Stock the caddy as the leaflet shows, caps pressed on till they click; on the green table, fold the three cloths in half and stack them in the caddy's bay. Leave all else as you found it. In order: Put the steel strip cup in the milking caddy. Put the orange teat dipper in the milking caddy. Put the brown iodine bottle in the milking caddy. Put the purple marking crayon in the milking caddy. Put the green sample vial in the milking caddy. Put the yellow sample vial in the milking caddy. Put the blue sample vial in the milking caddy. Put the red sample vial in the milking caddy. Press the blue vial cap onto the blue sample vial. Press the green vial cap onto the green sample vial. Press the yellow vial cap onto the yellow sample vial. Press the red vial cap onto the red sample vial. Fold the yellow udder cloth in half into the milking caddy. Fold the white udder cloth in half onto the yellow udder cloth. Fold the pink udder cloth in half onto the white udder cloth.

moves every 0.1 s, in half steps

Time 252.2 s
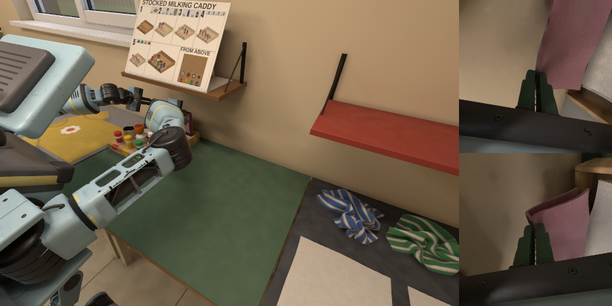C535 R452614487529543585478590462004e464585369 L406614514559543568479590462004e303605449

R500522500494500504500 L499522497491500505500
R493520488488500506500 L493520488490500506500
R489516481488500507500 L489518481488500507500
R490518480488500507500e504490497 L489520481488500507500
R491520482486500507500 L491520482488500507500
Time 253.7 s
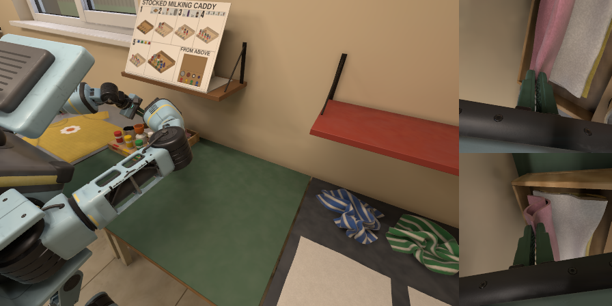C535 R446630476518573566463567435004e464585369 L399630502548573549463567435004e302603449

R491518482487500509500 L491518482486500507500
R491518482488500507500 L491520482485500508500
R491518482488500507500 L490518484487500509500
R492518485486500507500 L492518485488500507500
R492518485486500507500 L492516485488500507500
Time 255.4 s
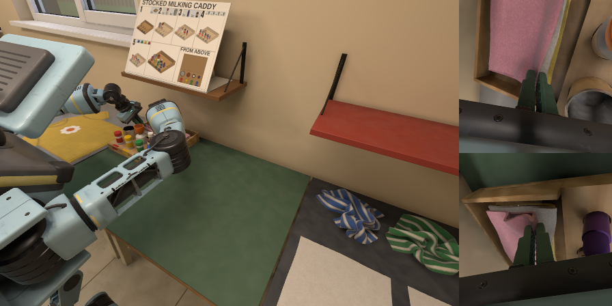C535 R441640467506589545455542421004e463589371 L394640494536589528456542421004e305604449

R496496494490500506500 L496498494490500506500
R495498491 L497496492
R497500492497500501520 L497498492497500501520
hold
L498500499
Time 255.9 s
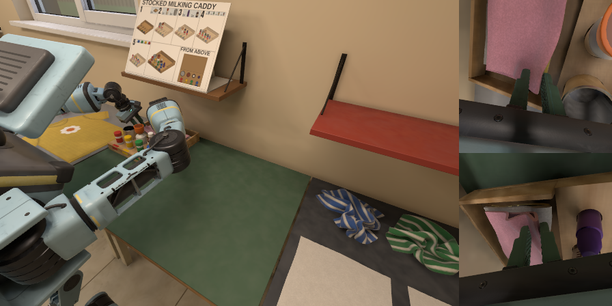C535 R440639465503591541454537420015e463588371 L394639492534591524454538419017e305603449

hold
hold
hold
R499492502506500496500 L502492501505500498500
R501484503510500494500 L501482503512500494500
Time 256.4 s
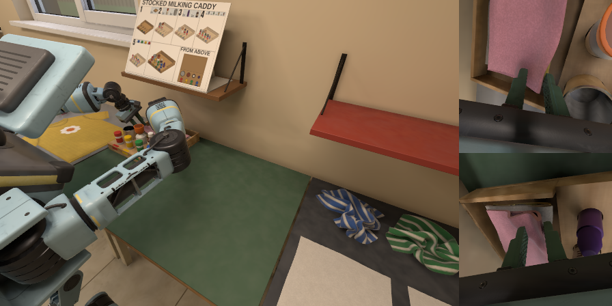C535 R440638466505590543454540421024e463588371 L394638492535590526455540420024e305603450

R503472504515500492500 L501472503516500490500
R503464504521500488500 L503464504521500488500
R502456501524500487500 L502456501523500489500
R498452499523500489500 L500452500521500488500
R498458499518500491500 L498458499519500489500
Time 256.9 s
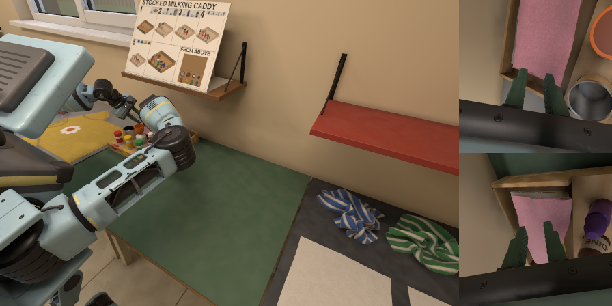C535 R440627466513579559460559430024e467583366 L394627493544579542460559430024e298601449

R498470499512500493500 L499470497512500493500
R500486500506500496500 L498486499506500496500
L500496500
R500498500
hold
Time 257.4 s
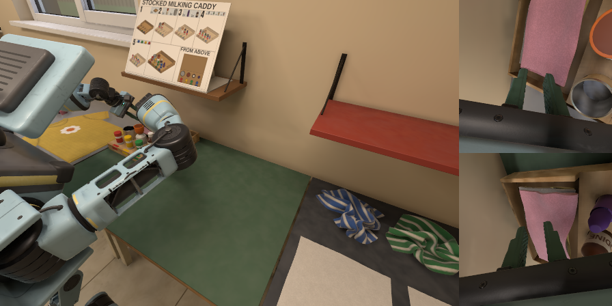C535 R440625466515577562461563433024e468581365 L394624492546576545462563432024e296601449

hold
hold
R495498491 L496498494
R491494482501500498500e504484491 L492494485
R485488471504500497500 L485490475503500499500
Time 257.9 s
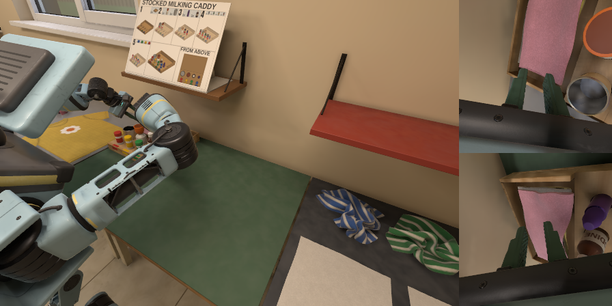C535 R439623463516576563462564433024e469579364 L393623490546576545462563433024e295600449

R479486461503500499503 L480488466
R474484448 L476486458503500499500
R472482438497500501510 L472482451501500498509
R473488425491500505500 L465486444495500502500e463486494
R478494416485500508512 L460492439488500506511e468482494
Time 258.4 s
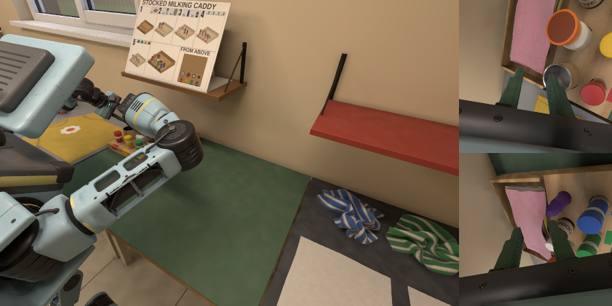C535 R432620449515577562461562432037e473575357 L386620479546576546462564433033e286599448

R480498411480500510500e521482466 L457496436485500508500
R483498410479500512513e519480465 L457496436481500511511
R489500411479502512500 L456498435481500511500
R500504411478500509512 L455502437481500511514
R513508411478500509500 L454506438481500513500
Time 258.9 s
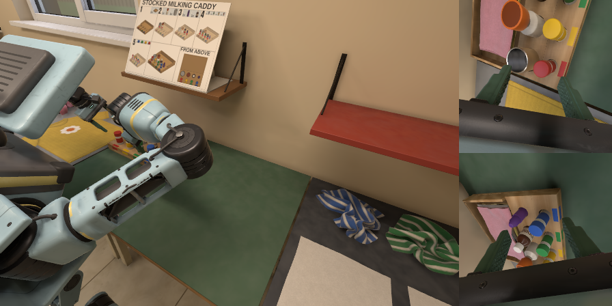C535 R429620422507589545455543422074e480571347 L373619460538587532457548423068e279596446

R522510411478500509513 L450508441480500515516
R526512413478500509500 L448512442477500516500
R526512413478502509511 L447512444477500516515
R524510416481502508500e528510440 L451512446480500515500
R521508424481500508508e522504444 L452512451480500515508
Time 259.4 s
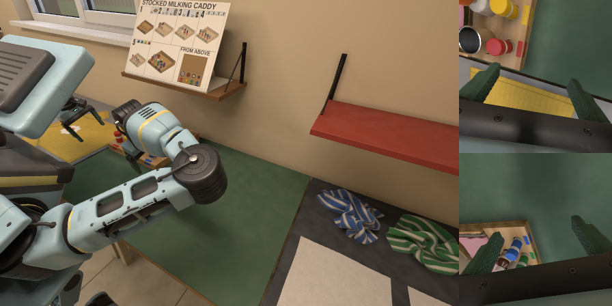C535 R435622401500595530452526417098e489574331 L360622446527595517453529417097e273595444

R518508433483500508500 L461510457483500512500
R516508448487500505503 L468508465487500509505
R512506461489500504500 L476506475489500508500
R508502473492500503500 L482504483491500505500e492492494
R503502484 L491502491
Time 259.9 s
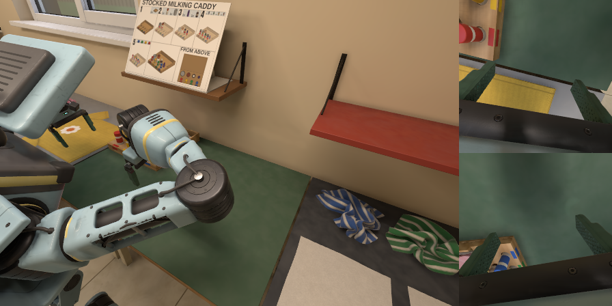C535 R438624388495598519451515414110e492576321 L352624437520598506451515414110e269594442

L497500496499500502500
L501502498499500502500
L502500501
hold
hold
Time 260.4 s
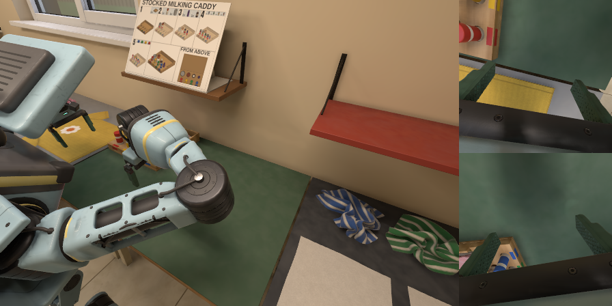C535 R438624387495598519451514414110e492576321 L352624437519598505451514414110e269594442

hold
hold
hold
hold
hold
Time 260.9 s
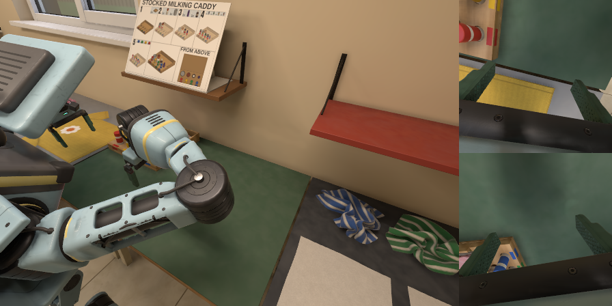C535 R438624387495598519451514414110e492576321 L352624437519598505451514414110e269594442

done
